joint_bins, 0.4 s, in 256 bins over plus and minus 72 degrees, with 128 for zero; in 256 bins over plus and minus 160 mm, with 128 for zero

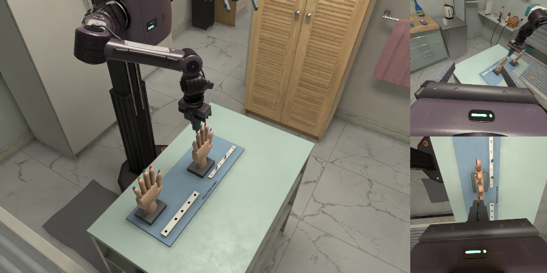R joints 114 50 -125 103 -67 14 -127, 484 -253 261, 0 7 -100, 100 -3 0, 2. L joints -37 67 71 143 -56 19 -83, 416 218 518, 64 -65 -41, -69 -72 5, 110. Torso joints 917. Base. Camera 968 -987 1107, -36 60 -71, 86 52 0

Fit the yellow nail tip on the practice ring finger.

126 127 128 127 130 127 128 0 128 128 128 128 128 128 128 255 128 128 128 128
